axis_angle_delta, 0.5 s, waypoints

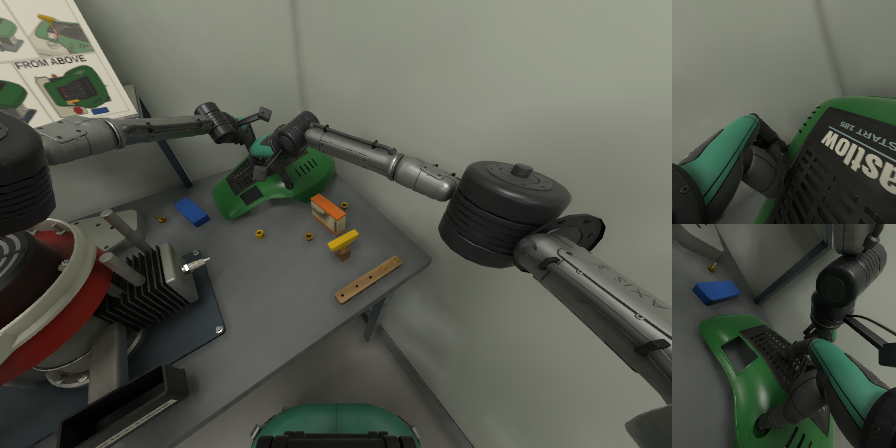R 687 173 84, 34 5 -94, 49 84 22, 92, tips 19 -10 123, 23 97 126, 6 98 125, -10 40 66, -21 39 60. L 819 249 81, 33 -10 -94, -92 -27 -30, 0, tips 21 -45 81, 16 -58 127, 6 -43 74, -10 -40 66, -22 -39 60. Base. Head 0 35. Camera 186 0 445, 66 0 -75, 0 -100 0

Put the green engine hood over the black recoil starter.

right position: -0.7 -0.4 3.5; rotation: 0.57 -0.67 0.48 1.3; gripper: 7.7; thumb: -1.1 3.4 0.2; index: 0.0 0.0 0.0; middle: 0.0 0.1 0.0; ring: 0.0 0.0 0.0; little: 0.0 0.0 0.0
left position: -1.1 -1.3 3.1; rotation: -0.35 0.20 -0.92 0.8; thumb: -0.1 0.0 0.0; index: 0.5 3.2 -1.3; middle: 0.0 0.0 0.1; ring: 0.0 0.0 0.0; little: 0.0 0.0 0.0
base: 0.0 0.0 0.0
head: 0.1 0.0
